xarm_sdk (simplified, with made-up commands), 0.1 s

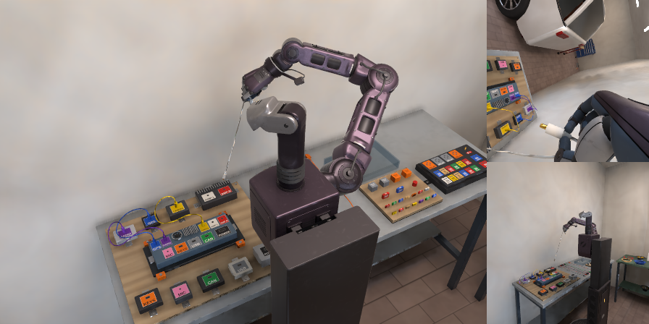R 441 -75 550, 48 19 -86, -27 96 7, 1, tips 14 29 91, 15 47 92, 6 38 53, -9 36 47, -18 35 42. Base. Camera -632 394 1311, 70 -28 -65, -42 -91 -6
arm.set_servo_cartesian([441.1, -75.2, 549.9, 175.7, 30.8, -166.5])
arm.set_gripper_position(9)
arm.move_thumb(14.4, 28.9, 90.8)
arm.move_index(15.3, 47.1, 92.3)
arm.move_middle(5.7, 37.6, 52.9)
arm.move_ring(-8.6, 35.8, 46.6)
arm.move_little(-18.2, 34.7, 42.4)
base.move(0.0, 0.0, 0.0)

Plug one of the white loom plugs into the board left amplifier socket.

arm.set_servo_cartesian([393.1, -62.0, 565.3, 175.4, 30.3, -159.2])
arm.set_gripper_position(0)
arm.move_thumb(16.4, 41.6, 84.5)
arm.move_index(18.3, 35.0, 84.3)
arm.move_ring(-8.8, 36.0, 46.3)
arm.move_little(-17.9, 34.7, 42.4)
